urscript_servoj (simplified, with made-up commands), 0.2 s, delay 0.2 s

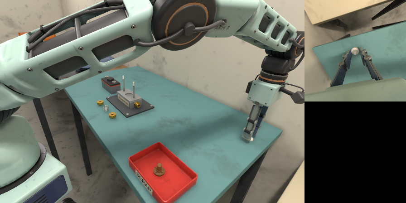R joints 53 62 33 50 -30 75 -97, 543 -426 882, 0 0 -100, -94 34 0, 32. Torso joints 307. Base. Camera -9 -376 1220, 75 46 -47, 54 -84 3
servoj([0.9240, 1.0769, 0.5747, 0.8789, -0.5203, 1.3010, -1.7006])
rq_move(196)
set_torso([0.307])
set_base([0.000, 0.000, 0.0000])

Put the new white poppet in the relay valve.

servoj([0.9245, 1.0758, 0.5751, 0.8799, -0.5202, 1.3000, -1.7006])
rq_move(238)
